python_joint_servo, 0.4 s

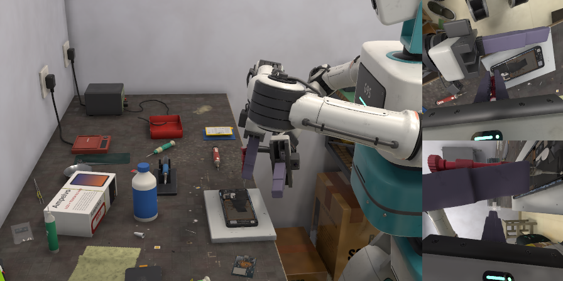R joints 34 65 -76 125 -6 22 -29, 315 -12 86, 15 99 -6, -16 -3 -99, 0. L joints 99 -8 -97 88 91 -82 87, 380 -125 75, 14 -2 -99, 17 99 0, 11. Torso joints 277. Base. Camera 432 973 646, 3 -91 -41, -100 -4 1
right.servo_j([0.589, 1.133, -1.328, 2.185, -0.107, 0.384, -0.511])
right.gripper.move(0.000)
left.servo_j([1.729, -0.136, -1.686, 1.543, 1.592, -1.431, 1.511])
left.gripper.move(0.011)
torso.move(0.277)
base.move(0.000, 0.000, 0.000)

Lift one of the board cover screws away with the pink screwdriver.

left.servo_j([1.727, -0.136, -1.687, 1.543, 1.590, -1.430, 1.511])
left.gripper.move(0.000)
